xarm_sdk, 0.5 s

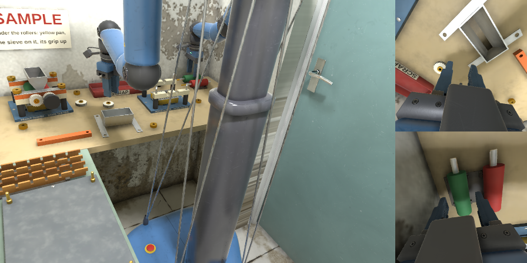R 598 -296 57, 0 0 -100, -100 -2 0, 56. L 370 208 103, 0 0 -100, -57 82 0, 34. Base. Camera -634 500 572, 70 -50 -51, -52 -85 12
right.set_servo_cartesian([598.4, -296.4, 57.2, -179.9, -0.1, -88.8])
right.set_gripper_position(508)
left.set_servo_cartesian([370.2, 207.9, 103.1, 180.0, 0.0, -145.2])
left.set_gripper_position(304)
base.move(0.0, 0.0, 0.0)

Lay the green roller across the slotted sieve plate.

right.set_servo_cartesian([598.3, -296.1, 30.9, -179.9, 0.3, -88.8])
left.set_servo_cartesian([370.3, 208.0, 103.0, 180.0, 0.0, -145.2])
